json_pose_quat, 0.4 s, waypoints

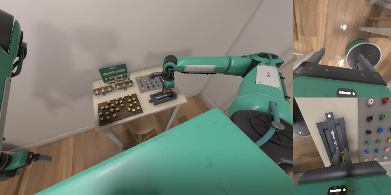R 472 -324 51, 0 -1 -100, 100 -8 0, 13. L 344 420 33, 0 0 -100, 0 -100 0, 110. Base. Head -24 53. Camera 122 -32 561, 54 -25 -80, -41 -91 0
{"right": {"position": [0.472, -0.324, 0.051], "rotation": [0.002, 0.734, 0.679, -0.003], "gripper": 0.013}, "left": {"position": [0.344, 0.420, 0.033], "rotation": [0.001, -1.000, 0.000, 0.001], "gripper": 0.110}, "base": [0.000, 0.000, 0.000], "head": [-0.425, 0.926]}

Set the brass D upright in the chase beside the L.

{"right": {"position": [0.472, -0.327, 0.035], "gripper": 0.000}, "left": {"rotation": [0.000, -1.000, 0.000, 0.000]}}
